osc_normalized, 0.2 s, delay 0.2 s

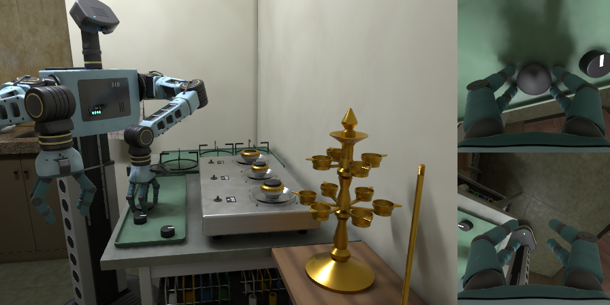R 570 -378 1017, 0 -1 -100, -27 -96 1, 45, tips 18 -31 131, 19 31 131, -19 31 131, -19 -31 131. L 396 -67 881, 0 0 -100, 46 -89 0, 57, tips 19 37 131, 19 -36 131, -19 -36 131, -19 36 131. Base. Camera 1251 -649 1302, -63 74 -25, 76 65 -2

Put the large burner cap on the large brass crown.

[0.000, 0.000, 0.000, 0.000, 0.000, 0.000, 0.18, 0.000, 0.000, 0.000, 0.000, 0.000, 0.000, 0.000, 0.000, 0.000, 0.000, 0.000, 0.000, -0.001, -0.002, 0.001, 0.001, 0.003, 0.005, 0.39, 0.003, -0.005, 0.001, 0.000, 0.005, 0.001, 0.000, 0.004, 0.001, 0.000, -0.004, 0.001, 0.000, 0.000, 0.000]
